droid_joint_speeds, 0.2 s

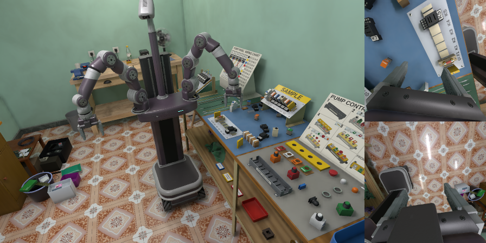R joints 60 11 20 104 0 45 -60, 240 -497 141, 0 0 -100, 0 -100 0, 94. L joints 42 6 19 116 -1 39 101, 291 401 132, 0 1 -100, -61 -79 -1, 86. Torso joints 635. Base. Camera 1386 -256 776, -83 22 -51, 31 94 -10

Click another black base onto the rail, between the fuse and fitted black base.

[0.00, 0.00, 0.00, 0.00, 0.00, 0.00, 0.00, 0.00, -0.05, 0.69, -0.18, -0.85, 0.00, 0.33, -1.21, 0.09, 0.000, 0.000, 0.000, 0.00]
